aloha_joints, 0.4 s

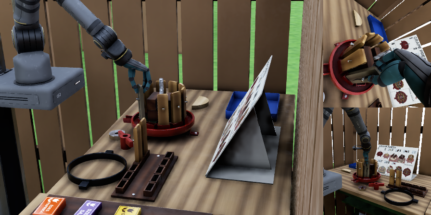R joints 55 24 45 122 33 13 -86, 482 -26 173, 8 -11 -99, 81 59 0, 9, tips 13 26 105, 20 48 106, 5 47 106. Torso joints 576. Base. Camera 983 -1474 670, -27 90 -35, 96 27 -4
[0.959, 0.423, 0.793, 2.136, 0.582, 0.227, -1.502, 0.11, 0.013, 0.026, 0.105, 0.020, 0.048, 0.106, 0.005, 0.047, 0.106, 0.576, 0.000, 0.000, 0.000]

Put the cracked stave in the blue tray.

[0.836, 0.255, 0.624, 1.887, 0.450, 0.599, -1.165, 0.00, 0.013, 0.032, 0.103, 0.019, 0.046, 0.105, 0.006, 0.044, 0.104, 0.577, 0.000, 0.000, 0.000]
